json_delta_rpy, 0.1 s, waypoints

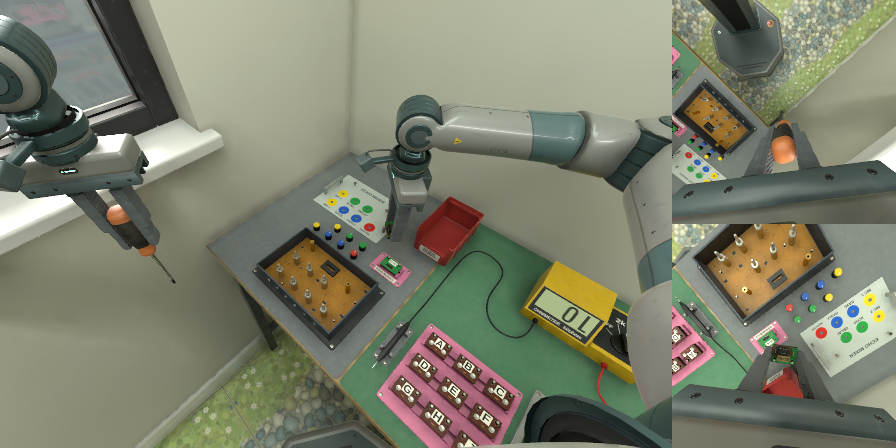R 534 -236 114, 0 0 -100, 99 -17 0, 45. L 484 228 258, 0 0 -100, 0 100 0, 29. Base. Head -12 49. Camera 132 -16 629, 64 -14 -75, -21 -98 0

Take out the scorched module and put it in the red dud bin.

{"right": {"position": {"x": 3.5, "y": -48.0, "z": -0.1}, "rotation": {"roll": -0.5, "pitch": 0.1, "yaw": -14.1}, "grip": 0.27}, "left": {"position": {"x": -0.1, "y": 0.5, "z": 0.0}, "grip": 0.00}, "base": {"forward": 0.4, "left": -0.1, "turn_left": 0.0}, "head": {"pan": 0.1, "tilt": 0.0}}
